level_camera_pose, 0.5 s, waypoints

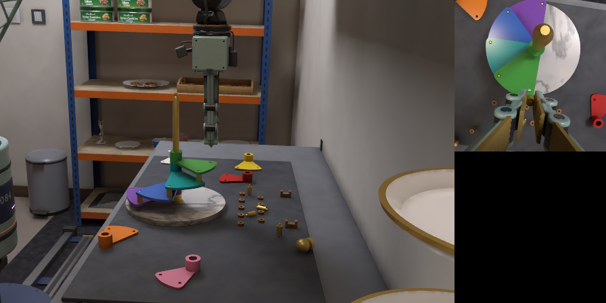R -30 307 1208, 1 100 1, 5 -1 100, 11. Base. Camera 1293, 1 28 96, 100 -3 0
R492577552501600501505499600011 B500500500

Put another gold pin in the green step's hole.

R492579552500600500505500600000
